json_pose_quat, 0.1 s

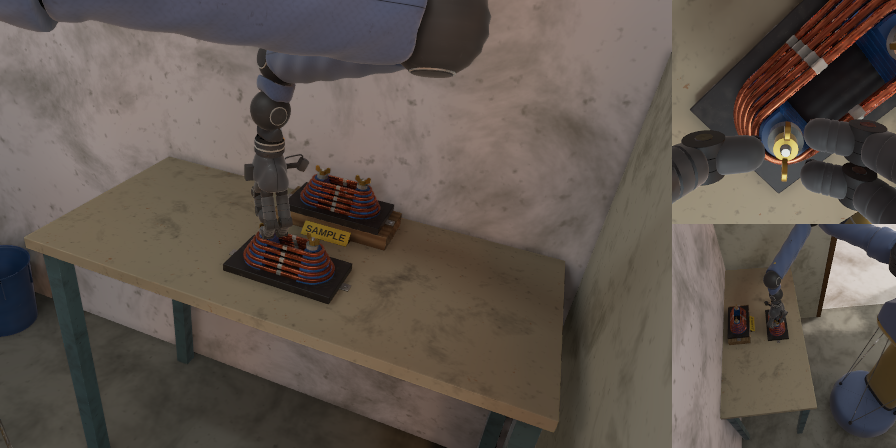R 548 -542 93, 1 0 -100, -90 -44 -1, 24, tips 0 -24 158, 15 22 160, -15 22 160. Base. Camera -435 -689 702, 86 0 -51, 5 -99 9
{"arm": {"position": [0.548, -0.542, 0.093], "rotation": [0.002, -0.849, 0.528, -0.003], "gripper": 0.024, "thumb": [0.000, -0.024, 0.158], "index": [0.015, 0.022, 0.160], "middle": [-0.015, 0.022, 0.160]}, "base": [0.000, 0.000, 0.000]}

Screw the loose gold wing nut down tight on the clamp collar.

{"arm": {"rotation": [0.002, -0.850, 0.527, -0.003], "gripper": 0.013, "thumb": [0.000, -0.019, 0.158], "index": [0.015, 0.017, 0.160], "middle": [-0.015, 0.017, 0.160]}}
